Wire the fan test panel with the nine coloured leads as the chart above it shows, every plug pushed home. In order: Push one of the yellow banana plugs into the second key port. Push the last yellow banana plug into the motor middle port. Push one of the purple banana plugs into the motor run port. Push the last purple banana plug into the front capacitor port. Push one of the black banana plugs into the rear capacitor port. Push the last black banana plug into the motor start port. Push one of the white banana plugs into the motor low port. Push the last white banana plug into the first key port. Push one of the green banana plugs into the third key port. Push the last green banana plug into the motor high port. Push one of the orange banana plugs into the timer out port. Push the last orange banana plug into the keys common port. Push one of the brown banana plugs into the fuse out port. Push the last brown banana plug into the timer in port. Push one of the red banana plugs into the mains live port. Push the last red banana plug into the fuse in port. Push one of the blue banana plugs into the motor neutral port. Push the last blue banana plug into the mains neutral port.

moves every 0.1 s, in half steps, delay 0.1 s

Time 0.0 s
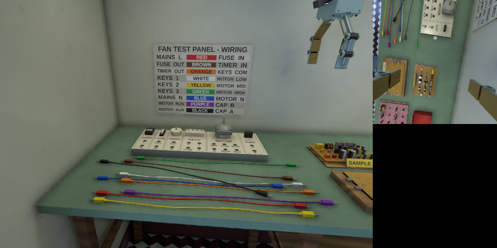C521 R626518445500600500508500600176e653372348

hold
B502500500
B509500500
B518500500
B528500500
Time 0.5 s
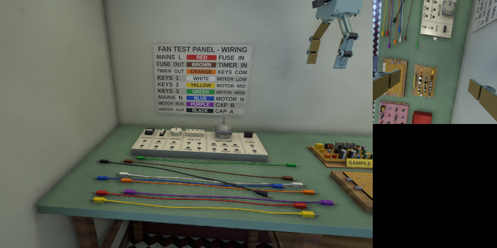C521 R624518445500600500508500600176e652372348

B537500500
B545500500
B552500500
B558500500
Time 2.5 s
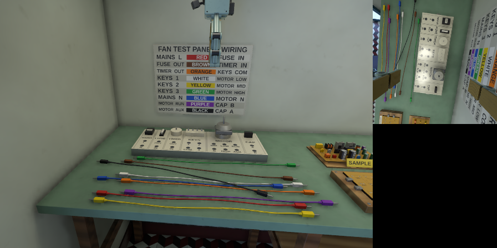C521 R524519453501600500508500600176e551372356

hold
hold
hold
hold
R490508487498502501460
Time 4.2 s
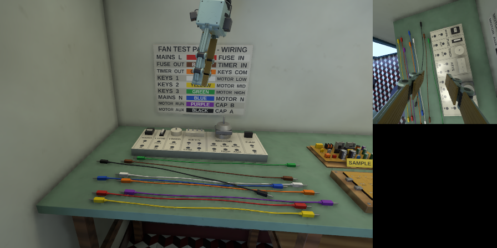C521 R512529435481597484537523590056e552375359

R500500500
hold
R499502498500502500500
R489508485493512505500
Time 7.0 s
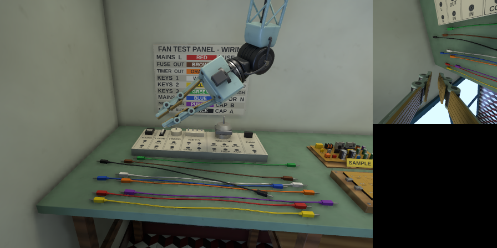C521 R483553395417549473556572459020e559400381

R477522466471526504500
R477520466470526502500
R476520465470526500500
R473522464470526500500
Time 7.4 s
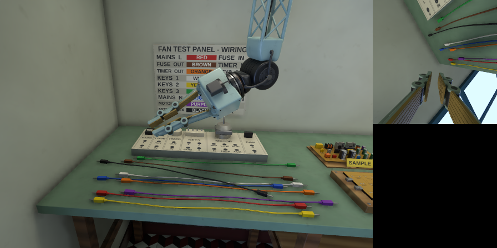C521 R478557388412542479545561435020e557405384

R473524464470524500500
R473524462470524500500
R471524458471524499500
R468526457472526497500
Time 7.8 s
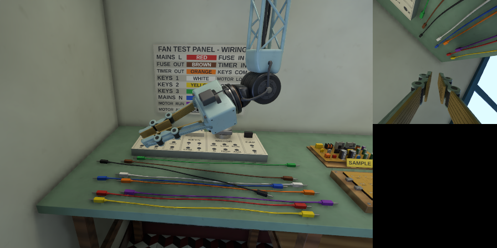C521 R473562380409539487531544416020e551411386

R468532455470526496500
R467538453471526493500
R467544453471524493500
R466554456473524492500
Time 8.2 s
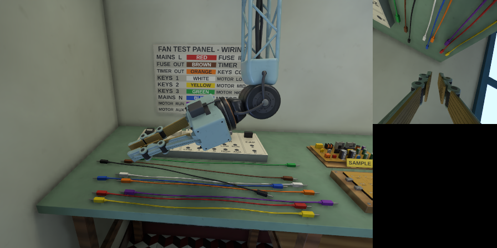C521 R466569371409541496515525404020e540417386

R469568463474526490500
R476578474476528489500
R484580483480526489500
R491568493488516492500
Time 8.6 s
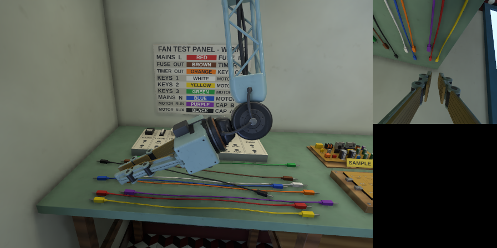C521 R460582363412546505497505400020e524428386

R497544497496508495500
R500520500
R500506500
hold
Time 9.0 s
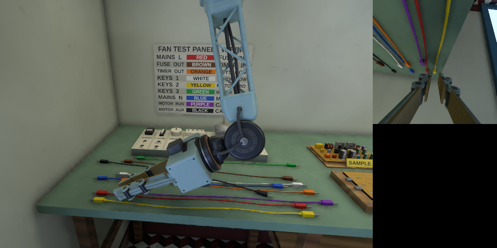C521 R459592363414550509490500401020e517438387

hold
R486502502
R467504503500498500500
R446508506
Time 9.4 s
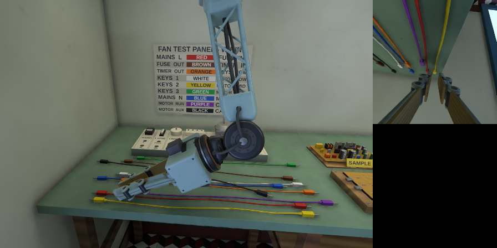C521 R458592363414550509489500401020e516437386

R438510507500498500500
R441518506
R454526505
R475526502502500499500
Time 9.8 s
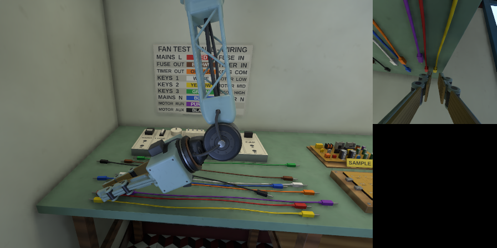C521 R446595364414550507492499400020e506438381

R492520501
R501512502
R503510501
hold
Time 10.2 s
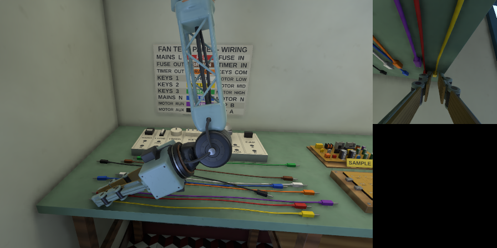C521 R443599364414550507492500400020e503442380

hold
R500504500499500498490
R500504500499500498490
R500504500499500498490
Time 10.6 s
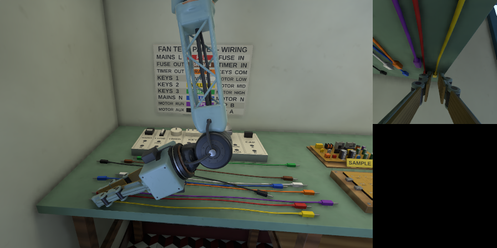C521 R443599364413550507492500400020e503442381

hold
R500504500500500500494
R500504500500500500494
R500504500499500498494
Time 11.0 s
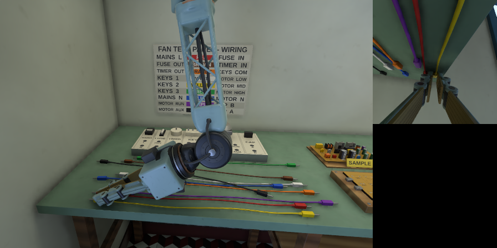C521 R443599364413550507491500400011e503442381

hold
hold
hold
R502486499
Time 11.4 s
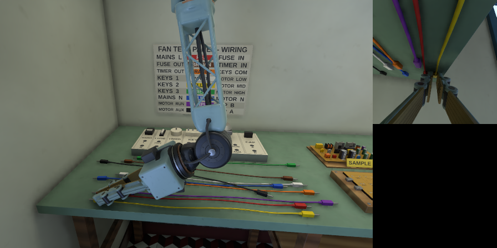C521 R443599364414550507492500400011e503442381

R504466498501498497500
R516436497504490494500
R529414496507480491500
R545408498509474485500
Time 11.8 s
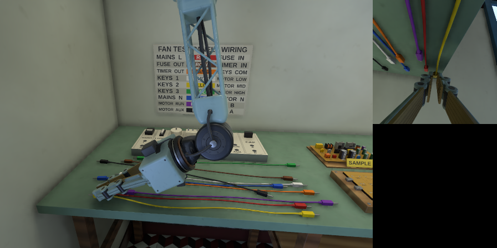C521 R444593364414551506493502400011e505434379

R554412503512470482500
R558428514515470480500
R562440528519470479500
R559456540521472478500
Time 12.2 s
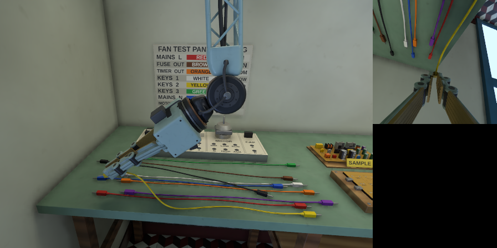C521 R454575365420560497512511401011e519406372

R555468548523474477500
R551480552525476476500
R547488554524478474500
R544490553526478474500
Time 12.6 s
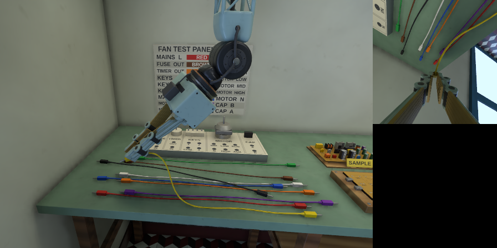C521 R466568374430571493533523408011e531391366

R542490552526478474500
R541490550526478474500
R538490549526480474500
R538492549526480474500
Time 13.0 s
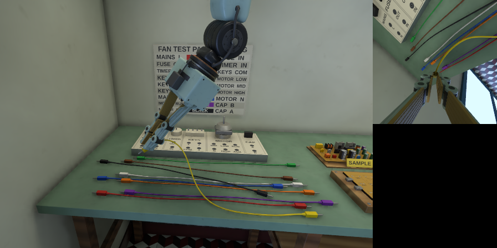C521 R474566384444582495551531420011e534382360

R538492549526480474500
R541492550527480471500
R538492549527480471500
R540490548527480471500
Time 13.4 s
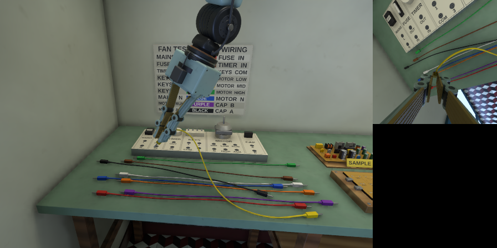C521 R482564394458591503568533434011e534377355

R538492549526480474500
R542490552526482474500
R542490552528482473500
R543490554527482471500
